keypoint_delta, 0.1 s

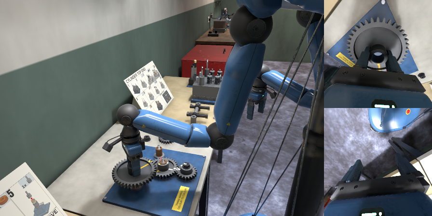R 459 589 1124, 0 100 0, -76 0 -65, 94. L -127 594 728, 0 100 0, -41 0 91, 46. Base. Camera 697, -2 43 90, 100 4 0

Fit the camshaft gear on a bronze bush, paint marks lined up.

R501500500500500500500500500 L501495500508501483492501518 B500500500
